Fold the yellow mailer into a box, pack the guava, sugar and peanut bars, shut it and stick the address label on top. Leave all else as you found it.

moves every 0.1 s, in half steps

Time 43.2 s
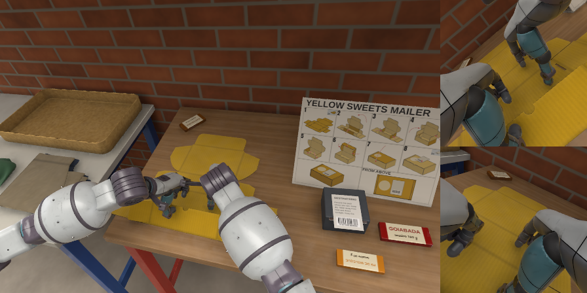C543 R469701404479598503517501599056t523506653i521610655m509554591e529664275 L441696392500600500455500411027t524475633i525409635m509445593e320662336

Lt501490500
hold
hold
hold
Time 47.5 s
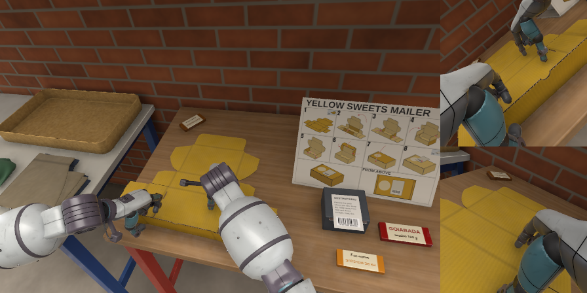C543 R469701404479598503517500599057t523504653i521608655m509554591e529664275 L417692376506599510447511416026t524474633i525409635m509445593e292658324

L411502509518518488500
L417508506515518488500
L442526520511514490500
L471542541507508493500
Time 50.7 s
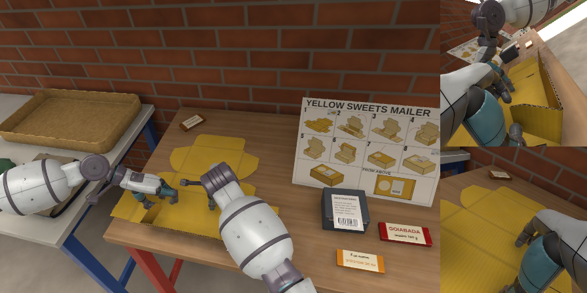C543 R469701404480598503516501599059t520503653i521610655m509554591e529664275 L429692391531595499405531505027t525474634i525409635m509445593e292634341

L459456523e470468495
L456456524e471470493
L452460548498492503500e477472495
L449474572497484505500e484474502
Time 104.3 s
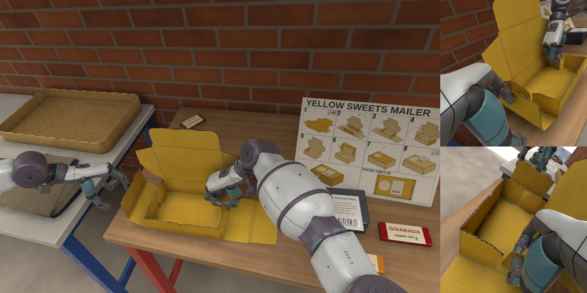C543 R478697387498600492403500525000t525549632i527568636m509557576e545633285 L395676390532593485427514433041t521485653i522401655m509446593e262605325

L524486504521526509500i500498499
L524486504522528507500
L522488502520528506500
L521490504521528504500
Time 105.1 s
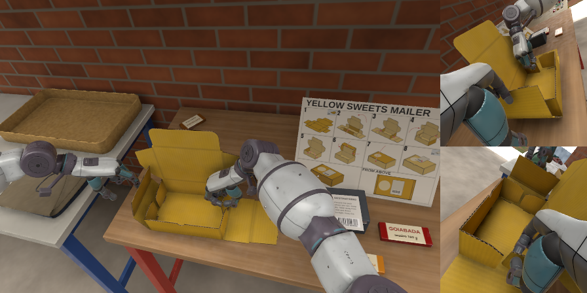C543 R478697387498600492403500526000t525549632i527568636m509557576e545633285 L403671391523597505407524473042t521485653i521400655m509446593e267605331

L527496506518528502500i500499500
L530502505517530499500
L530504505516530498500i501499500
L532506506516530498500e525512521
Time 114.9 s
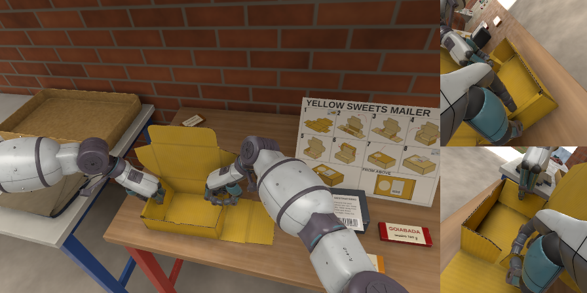C543 R478695388498600491403500525000t526549632i530567636m509557577e544632286 L421688392498598522403493522007t522461652i523422654m509446588e294607352

Lt501492498i501507498
Lt501490497i501508498m500500499
R500506500497500501500 Lt501489497i501509498m500500499
Lt501489497i501510498m500500498
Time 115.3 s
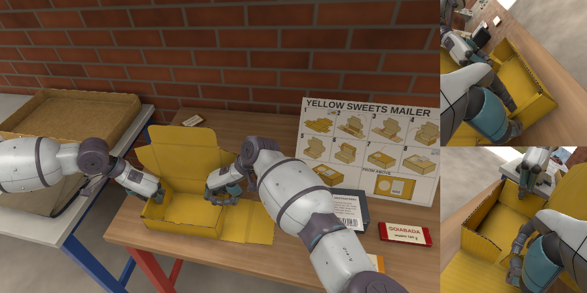C543 R478695388498600491403500525000t526549632i530567636m509557577e544632286 L421689392498598522403493522005t522460652i524424654m509446587e294607351

Rt504519489i500486491 Lt501488497
Lt501486496i502511497
Lt502485496i502512497
Lt502485496i502513496m500500499
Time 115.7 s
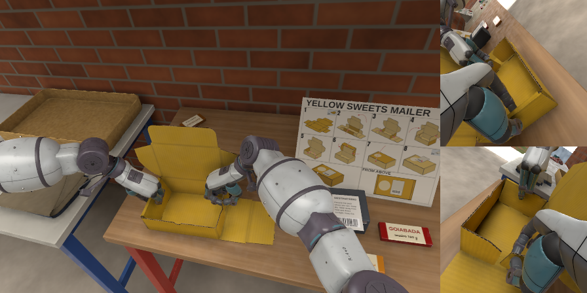C543 R478695388498600490403500525000t525549632i529567636m509557577e544632286 L420689392498598522403493522002t522458652i524426654m509446585e294607351

Lt502484496i502513496
Lt501483495i502514495
Lt502482494i503515495m500500499
Li503516495
Lt502481493i503517494m500499499
L499502502499502494500
L494500501497502486500t502479493i502519493m500500499
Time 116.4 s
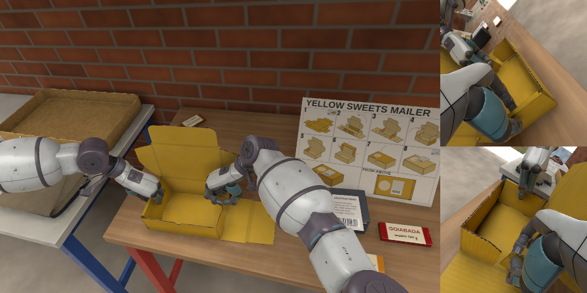C543 R478695388497599490403500525000t525549632i529567636m509557577e544632286 L421689392500598522403495522001t523457652i525426654m509445583e294607351

L492500502495504482500
L491502503496504481500t503479492i504521492m500500498
L493502503496504481500
L493502503496504481500t503479492i504524491
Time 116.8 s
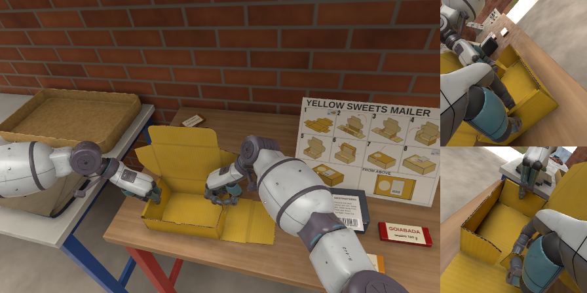C543 R478695388497599490403500525000t525549632i528567636m509557577e544632286 L420689393513597518403508524000t523455651i525425655m509445581e289611347

L494502501496506481500t503479492i504525490m500500499
L496502502494506480500i504526489
L496502502494504480500m500499498e484528480
L496502502494504480500t503483494i504523491
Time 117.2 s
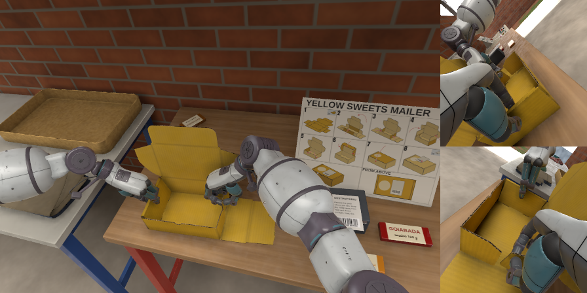C543 R478695388497599490403500525000t525549632i528567636m509557577e544632286 L419689393527595514406522527000t523454651i524425655m509445580e285617343

L497502501498504484500t502490497i503516494m500499498
Lt502488496i503518493
L502502501499500497500t502486496i503520493
Lt501493498i502513496
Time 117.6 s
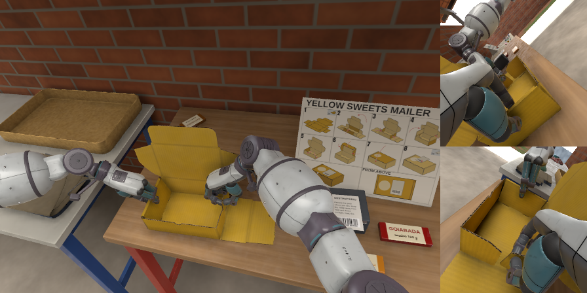C543 R478695388497600490403500525000t525549632i528567636m509557577e544632286 L419688393533593513408529528000t523454651i524425655m509444578e284620341

hold
Rt506519488i502486491 Lt502489496i503516494
Lt501492498i502513496
hold
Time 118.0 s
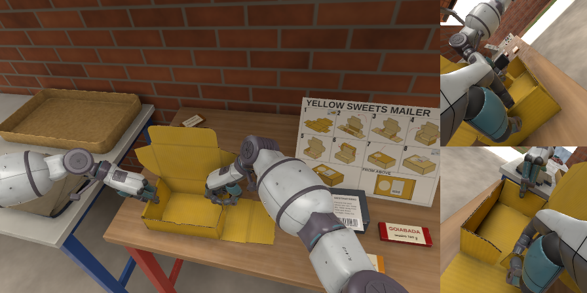C543 R478695388497599490403500525000t525549632i527568636m509557577e544632287 L419688393533593513408529528000t523455651i524425655m509444578e284620341

Lt501490497i502515495
Lt502489497
Lt501495499i501507498
Lt500501500i500499500
hold
Lt500501500
Lt500501500i500501500
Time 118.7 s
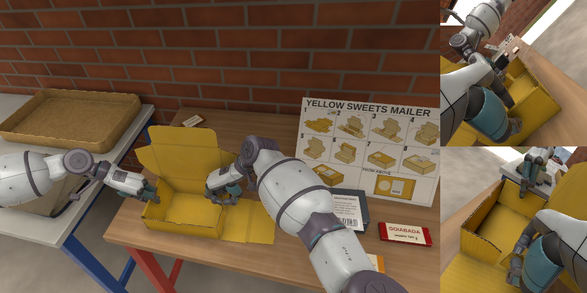C543 R478695388497599490403500525000t525549632i527568636m509557577e544632287 L419688393533593513409529528004t523457652i523421655m509444578e284620341

L500504500t500501500i500500499
Lt500502500i500499499
Li500500499
Lt500502500
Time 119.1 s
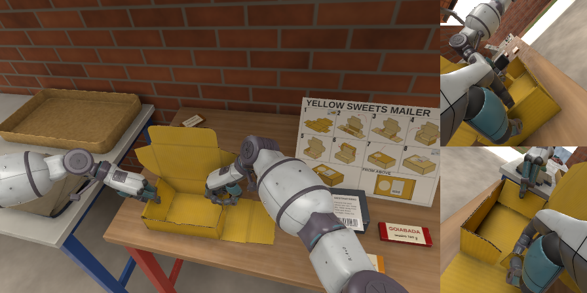C543 R478695388497600490403500525000t525549632i527568636m509557577e544632287 L419689392534593513409529528007t523459652i523419655m509444578e284621341

Lt501500500i500502500
L502504501502498508500
L506506499502496518500t500499500i500503500
L510506499505496525500
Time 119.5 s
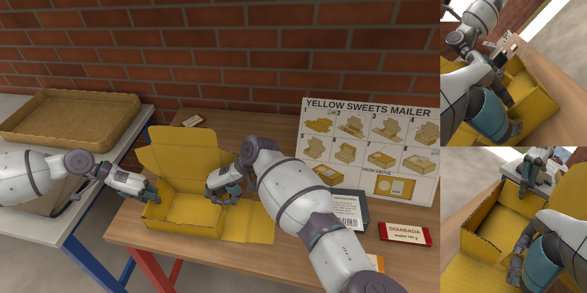C543 R478695388497600490403500525000t525549632i528568636m509557577e544632286 L419689392528595514407524527008t523459652i523419655m509444578e285618343

L509506501506494528500i501504499e525454531
L507506500506494528500e528454530
L507506500507494526500
L507508500507494526500
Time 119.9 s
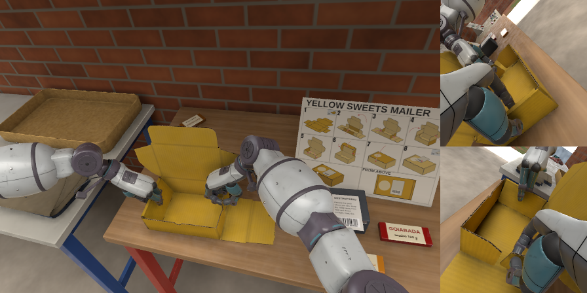C543 R478695388497600490403500525000t525549632i528568636m509557577e544632287 L420690392510598519403505524007t523459652i524421654m509444578e290610348

L507508500505494525500i500502500
L506506502504496519500t500499499
hold
Lt500498499
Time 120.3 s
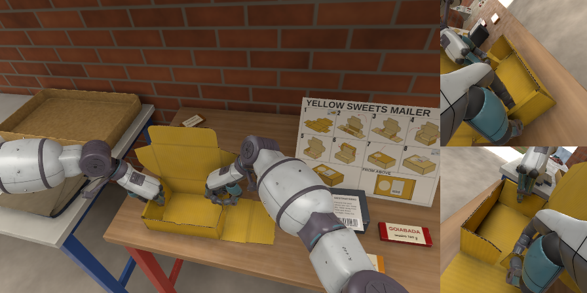C543 R478695388497600490403500525000t525549632i528568636m509557577e544632287 L421691392497597522403492521007t523460652i523421655m509444578e295606352

Lt499503501m500502507
Lt499495500i501509498m500502513
Lt501486496i503518494m500501508
Lt502475491i505527490m500499499
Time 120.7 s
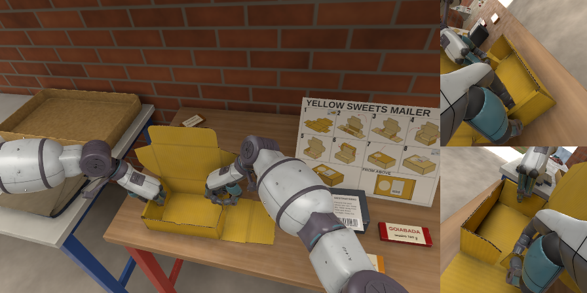C543 R478695388497600490403500525000t525549632i528568636m509557577e544632286 L421691392497597522403492521004t522459652i524423654m509446589e296606352

Lt503475490i505526489m500500496
Lt502476491i504526490m500500496
Lt502475490i504527489m500500496
hold
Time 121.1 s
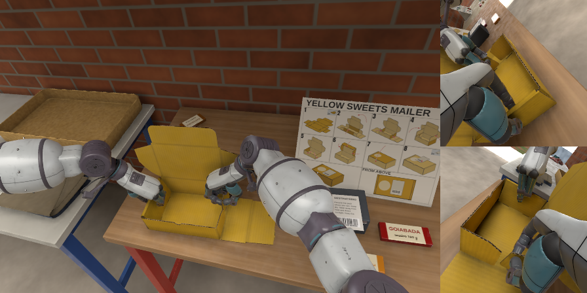C543 R478695388497600490403500525000t525549632i528568636m509557577e544632286 L421691392497597522403492521003t522458652i524424654m509445583e295607352

Lm500500496
Li503528489m500499497
hold
hold
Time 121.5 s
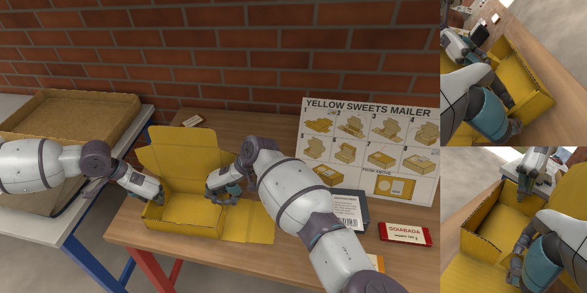C543 R478695388497600490403500525000t525549632i528568636m509557577e544632286 L421691392497597522403492521003t522458652i524424654m509444579e295607352

Lt502479492i504523491
Lt501485495i503517494m500499499
Lt501491498i502511497
Lm500500499
Lt501488497i502513496
Lt501484495i502517494m500501500
Lt502481494i503520493m500500501
Lt502478492i504524491
L499502502499502494500t503474490i505527489
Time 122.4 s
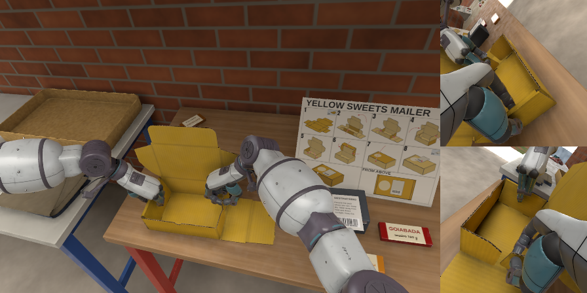C543 R478695388497600490403500525000t525549632i528568636m509557577e544632287 L421691392497597522403492521004t522458652i524425654m509444578e295606352

L496502502497504486500
L494502501494504480500t502477491i504524491
L493502500492506478500t502475490i504526489e473520480
L494502501494506477500i505527489
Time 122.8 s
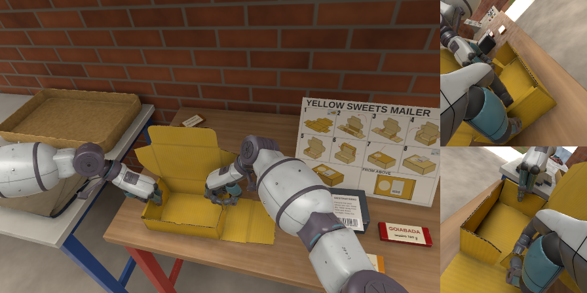C543 R478695388497600490403500525000t525549632i528568636m509557577e544632286 L420691392511598518403506525001t522456651i524425654m509444578e291610349

L496500502495506478500t503477491
Rt505519488i503487492 L496500502495504478500
L496502502494506477500
L494502501494506477500
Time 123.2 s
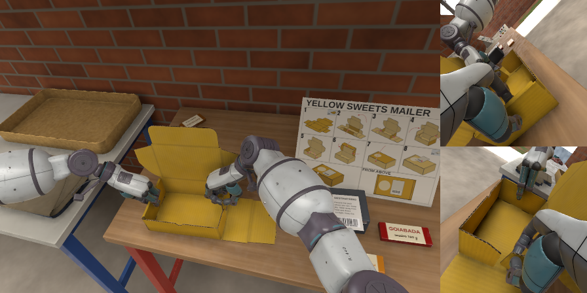C543 R478695388497599490403500525000t525549632i527568636m509557577e544632286 L420691393527595514406523527000t525452650i529429653m509444579e286617344

L494502501495506478500t500478492i501524489
L496502502496504483500
hold
Lt503483494i504522491
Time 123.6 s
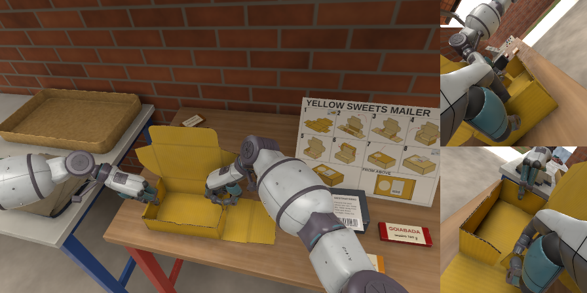C543 R478695388497600490403500525000t525550632i528568636m509557577e544632286 L419691393536593512409531528000t522451650i524428654m509444579e284623340

Lt502490497i503516494m500500499
Lt502489497i503517494
Lt503486495i504520492
Lt503482493i504523490
Lt502485495i503519492
Lt502488496i502516493
L504502500492500505500t502490497i502515494m500500501
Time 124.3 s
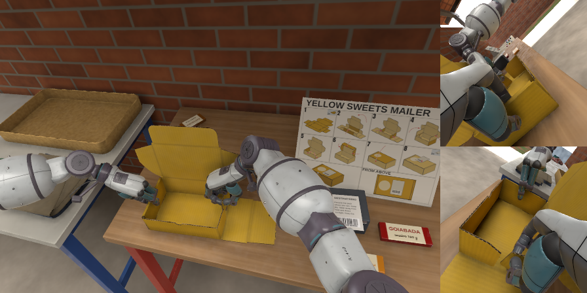C543 R478695388497600490403500525000t525550632i528568636m509557577e544632286 L419691393535593511409531528000t523452651i525428654m509444578e284623340

L505506503484498514500e523480524
L507510504482498517500t502491497i502514495
L507514504485498516500t502493498i502512496
L506520502490500512500t502495499i502510497
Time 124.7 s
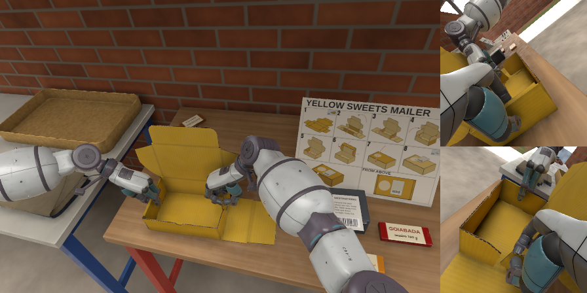C543 R478695388497600490403500525000t525550632i528568636m509557577e544632287 L420692393525597502406524524000t523453651i524428654m509444578e289619345

L503524502496500509500
L502528501497500508500t502495499i501509497
L502526501497500508500i501508497
L502532501497500508500i501507498
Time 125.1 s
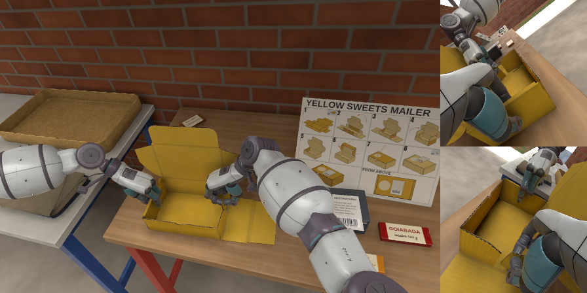C543 R478695388498600491403500525000t525550632i527568636m509557577e544632287 L420693393521598501405520524000t523455652i525429653m509444577e292618347

L500538500497500508500t499494498
L500538500
L499536502497500505500t499494498
hold
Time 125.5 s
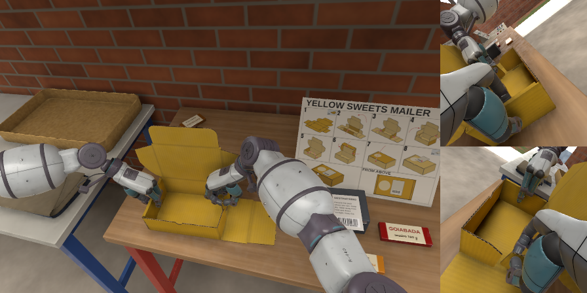C543 R478696388498600491403500525000t525550632i527568636m509557577e544633286 L421694393519598501405518524000t523455652i525430653m509443576e293618348

L497536501
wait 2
Rt503512493i502491495 L497520501
R501500503500500500500t500503499i500498499 L497508501t500495499i501504499m500501502
R500482496509496497500t500499500i500501500 L499506502t500499500i500502500m500500501e503496502
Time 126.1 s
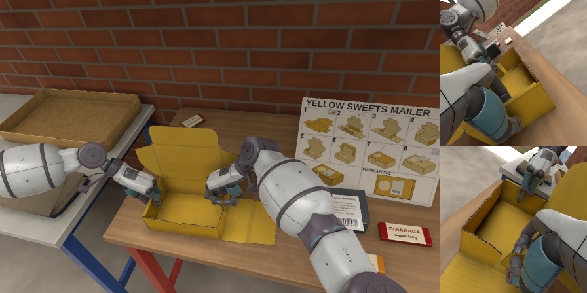C543 R478696388498600491403500525000t525549632i528568636m509557577e545633286 L420693393518598500404518524000t523455652i525429654m509444576e293617348

R501460487520492494500 L500500500t500501500i500501500m500499500e502490504
R499444480527494496500t500499500i500501500e540472457 L500470500i500500499e498478503
R497446475527500496500t501499500m500500499 L501434498t500501499i500499499e492468505
R498444473524506496500t500496499i499504499m500500501 L502408501t500501500e489458502
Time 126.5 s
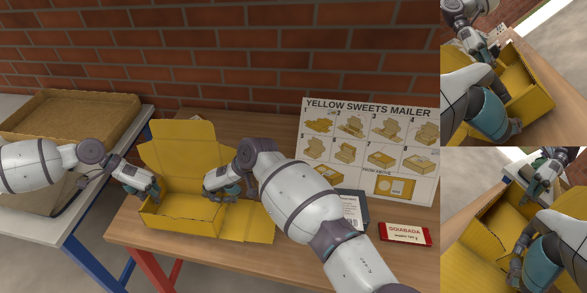C543 R478686386502600508403500523000t525548633i527570636m509556578e552628278 L420687393518598500404517523001t523457652i525428653m509443576e292613349

R501452469520510499500t500491500i499508499m500499506 L504416498499498502500i500498500m500501501e491460503
R519468479511520505500t499489501i499510499m500499507 L512444496500486504500t500502500i499497500e493462503
R536492488501528513500t499487503i499510500m500500507 L522482492498472506500e497468505
R550502497498532518500t499489502i499510500m500500507 L527498491500464507500i500499500
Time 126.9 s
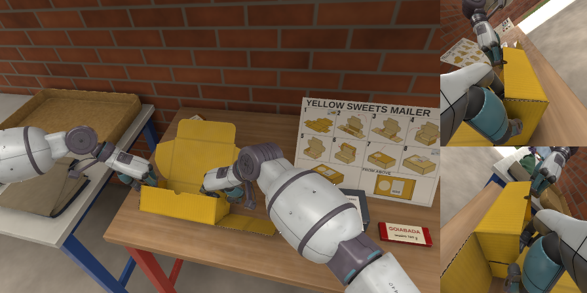C543 R481679381501599516406496535012t525536634i526581635m509555585e559625267 L422675392515599501402515514004t523459652i524425653m509444577e290605349

R553504496495532518500t500490501i499510500m500500507 L527500491500464507500
R552500493496532517500i499507500m500499505 L528496490503464507500
R550502492496532517500t500497499m500499503 L526498489503464507500
R549504494496534517500 L526500489500464507500t499502501i499497501m499502515e519470515
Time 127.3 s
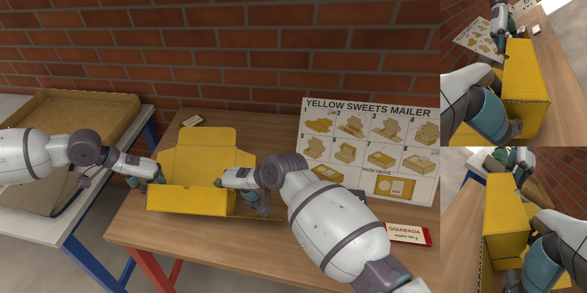C543 R491679380493599514418486556026t525526634i525591635m509554592e563625257 L428675390509599505401510488005t523460652i524425653m509444577e292599351

R554510494497532515500 L525502490500464507500t499498500i500501500m499502512
R562520492498524511500 L526504493502464508500m500500504
R574536488498514506500e512498455 L520510494502464508500t499503501i499497501m500500503
R577548488501506503500e507502467 L518516495500462504500m500500503
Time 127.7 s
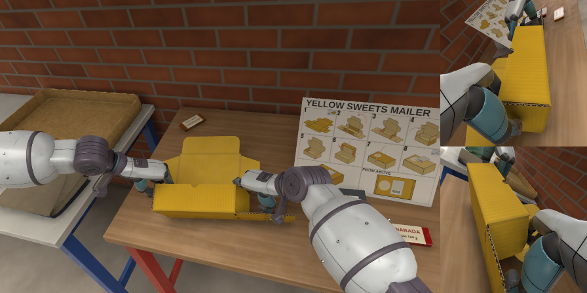C543 R504683379487598513431481569026t524526634i525591635m509554593e565625248 L432676389502600506407504464004t522459652i524425654m509446588e297597354

R566546490 L510518499499468502500
R534530496 Lm500499504
R510508499 Lm500500504
L498502499m500500502
